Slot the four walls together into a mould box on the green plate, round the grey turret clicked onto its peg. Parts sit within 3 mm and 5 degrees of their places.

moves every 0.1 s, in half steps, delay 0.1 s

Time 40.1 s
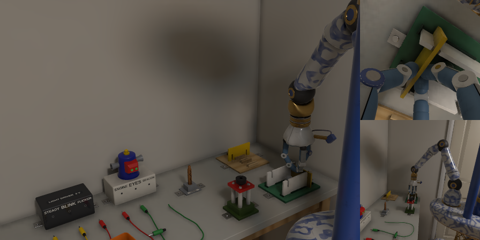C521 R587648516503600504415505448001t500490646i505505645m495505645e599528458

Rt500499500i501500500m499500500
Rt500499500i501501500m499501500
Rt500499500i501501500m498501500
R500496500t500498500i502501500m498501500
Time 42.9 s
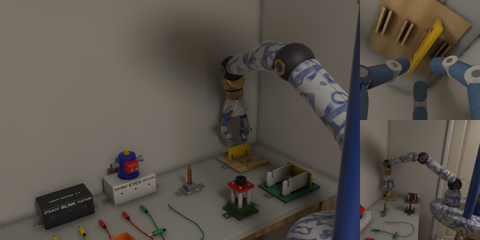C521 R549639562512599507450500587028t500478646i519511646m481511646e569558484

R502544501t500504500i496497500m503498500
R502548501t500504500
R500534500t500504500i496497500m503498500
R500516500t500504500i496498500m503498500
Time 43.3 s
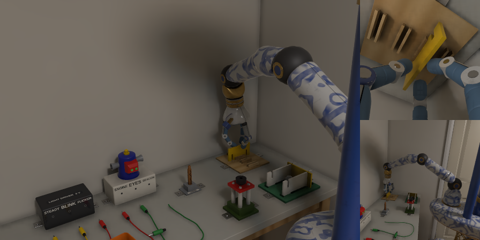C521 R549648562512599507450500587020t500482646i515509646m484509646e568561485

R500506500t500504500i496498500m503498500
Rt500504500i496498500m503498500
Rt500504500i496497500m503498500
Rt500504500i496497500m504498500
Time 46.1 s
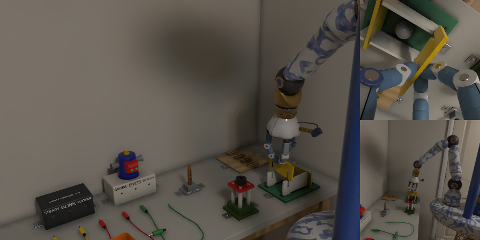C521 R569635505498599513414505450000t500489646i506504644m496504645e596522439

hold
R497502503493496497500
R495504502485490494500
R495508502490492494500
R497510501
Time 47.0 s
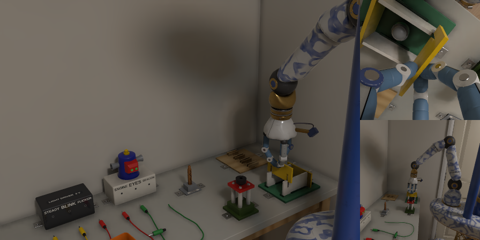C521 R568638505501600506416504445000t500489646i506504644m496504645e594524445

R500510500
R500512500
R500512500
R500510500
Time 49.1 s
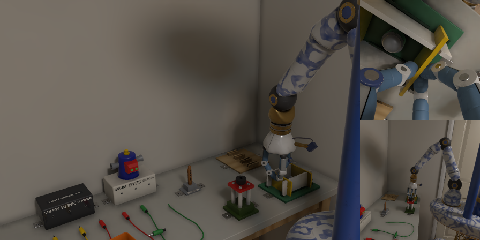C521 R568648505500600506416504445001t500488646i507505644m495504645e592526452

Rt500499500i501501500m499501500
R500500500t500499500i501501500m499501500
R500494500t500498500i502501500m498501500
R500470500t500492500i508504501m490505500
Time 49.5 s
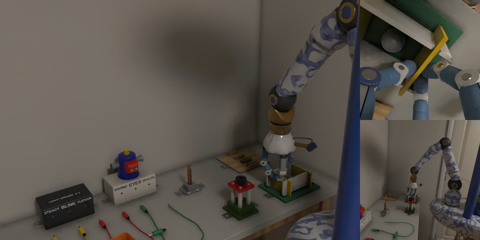C521 R568648505500600506416504445006t500485646i509506645m493505646e592526452

R501442496t500485499i513507501m485508500
R505420481505500504500t500482500i518509502m481510501
R510412463509500505500t500482500i519510501m480510501
R515416444512498509500t500483501i518510501m482510501
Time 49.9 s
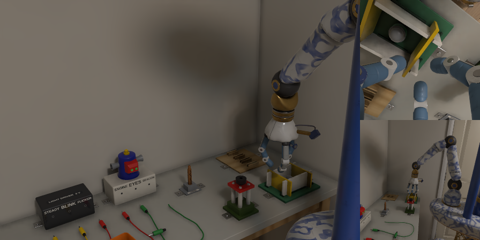C521 R569633502498599510416504446044t500467646i525515646m476515646e596521437

R520428433515498510500t500490500m487507500
R519444434513500510500
R517460446510500508500e528506399
R508480473505500504500
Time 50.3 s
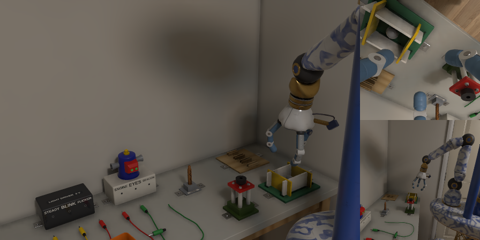C521 R572621489492598520416504445069t500457646i536521647m463521647e601520410

R504492491
hold
hold
hold
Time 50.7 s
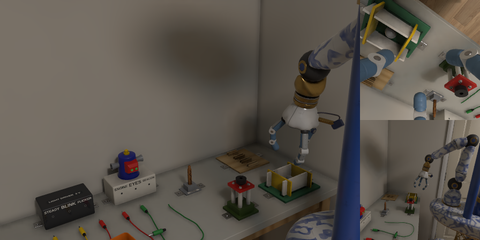C521 R573620488491597521416504445069t500457646i537521647m463522647e602521407

hold
hold
hold
hold
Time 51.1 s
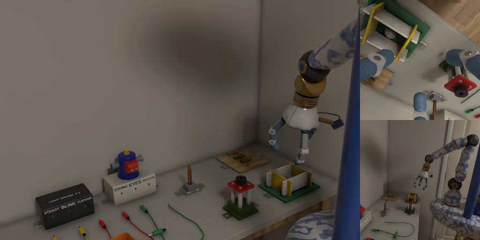C521 R573620488491597521416504446069t500457646i537521647m463522647e602521407

hold
hold
hold
hold
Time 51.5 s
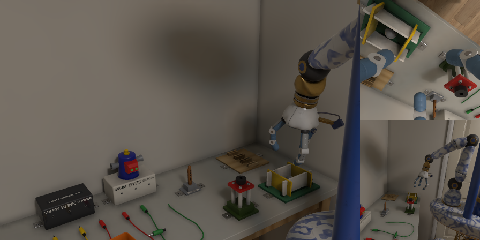C521 R573620488491597521416504446069t500457646i537521647m463522647e602521408

done
